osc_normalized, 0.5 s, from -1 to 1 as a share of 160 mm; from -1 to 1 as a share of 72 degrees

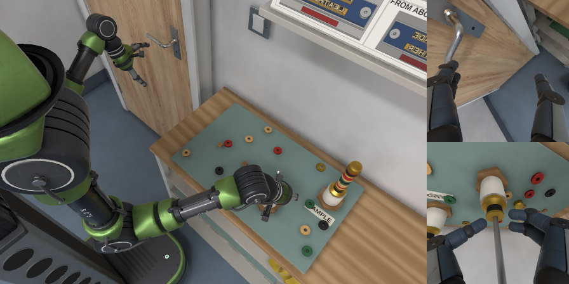R 472 -408 934, 38 25 -89, -43 90 7, 32, tips 0 -25 128, 12 24 130, -12 24 130. L 530 258 997, 64 10 -76, -61 -53 -59, 126, tips 0 75 145, 12 -74 147, -12 -74 147. Base. Camera 80 -552 1775, 39 39 -83, 68 -73 -2

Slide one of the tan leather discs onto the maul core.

[-0.132, 0.420, -0.144, -0.138, 0.070, -0.043, 0.43, 0.000, -0.038, 0.021, 0.000, 0.036, 0.009, 0.000, 0.033, 0.010, -0.002, 0.001, 0.001, 0.000, 0.000, 0.000, -1.00, 0.000, 0.000, 0.000, 0.000, 0.000, 0.000, 0.000, 0.000, 0.000, 0.000, 0.000, 0.000]
